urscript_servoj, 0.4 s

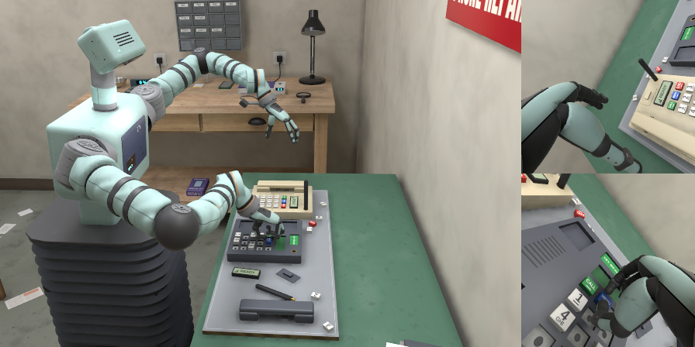R joints 72 49 -77 116 63 -90 112, 478 -90 46, 0 0 -100, 100 9 0, 5, tips 15 26 91, 15 49 92, 5 38 53. L joints 93 89 -81 118 101 -58 46, 492 253 216, 0 0 -100, -91 42 0, 81, tips 13 10 103, 18 -89 104, 3 -90 105. Torso joints 259. Base. Camera 578 -1141 756, -10 90 -43, 99 10 -3
servoj([1.2596, 0.8558, -1.3496, 2.0326, 1.1030, -1.5744, 1.9514]) # right
rq_move(239) # right
set_thumb([0.015, 0.026, 0.091]) # right
set_index([0.015, 0.049, 0.092]) # right
set_middle([0.005, 0.038, 0.053]) # right
servoj([1.6211, 1.5587, -1.4127, 2.0608, 1.7604, -1.0097, 0.8016]) # left
rq_move(0) # left
set_thumb([0.013, 0.010, 0.103]) # left
set_index([0.018, -0.089, 0.104]) # left
set_middle([0.003, -0.090, 0.105]) # left
set_torso([0.259])
set_base([0.000, 0.000, 0.0000])

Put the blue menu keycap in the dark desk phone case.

rq_move(224) # right
set_thumb([0.015, 0.023, 0.090]) # right
set_index([0.015, 0.054, 0.092]) # right
set_middle([0.005, 0.037, 0.054]) # right
set_base([0.000, 0.000, 0.0001])
